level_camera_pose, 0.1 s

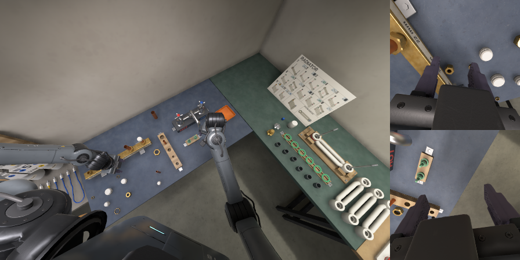R 82 713 237, 0 100 0, 93 0 -37, 94. L -444 826 91, 0 100 0, -9 0 -100, 50. Base. Head 22 69. Camera 944, 0 93 36, 100 0 0
R521678309500600500593500463094 L389706273500600500491500400050 B500500500 E500500

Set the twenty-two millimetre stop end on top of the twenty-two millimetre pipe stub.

L388710268500600500536500407050 E501500
